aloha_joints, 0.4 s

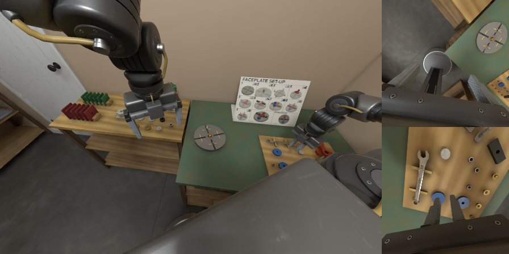R joints 88 103 -106 101 -73 -2 -2, 232 -670 104, 0 1 -100, -100 3 0, 22. L joints 139 -5 -107 106 -53 41 -153, 384 -45 389, 0 0 -100, 0 -100 0, 110. Torso joints 781. Base. Camera 122 -32 674, 60 -26 -76, -40 -92 0
[2.421, -0.090, -1.867, 1.848, -0.932, 0.707, -2.666, 1.00, 1.544, 1.806, -1.845, 1.758, -1.270, -0.039, -0.030, 0.20, 0.781, 0.000, 0.000, 0.000]

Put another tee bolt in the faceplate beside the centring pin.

[2.421, -0.091, -1.867, 1.847, -0.932, 0.707, -2.666, 1.00, 1.432, 1.921, -1.814, 1.536, -1.198, 0.062, -0.340, 0.20, 0.781, 0.000, 0.000, 0.000]
